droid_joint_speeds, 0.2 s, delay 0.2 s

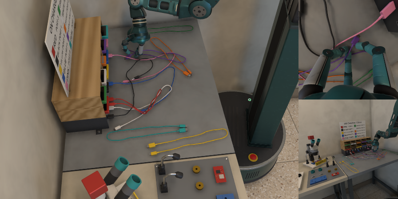R joints 7 23 71 36 -106 55, 524 16 24, 23 3 -97, 49 -87 9, 15, tips 0 -9 153, 27 15 152, -7 4 153. Torso joints 695. Base. Camera 245 1081 1058, 13 -61 -78, -99 -14 -6

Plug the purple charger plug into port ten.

[0.00, 0.00, 0.00, 0.00, 0.00, 0.00, 0.90, 0.000, 0.000, 0.000, 0.000, 0.000, 0.000, 0.000, 0.000, 0.000, 0.000, 0.000, 0.000, 0.00]
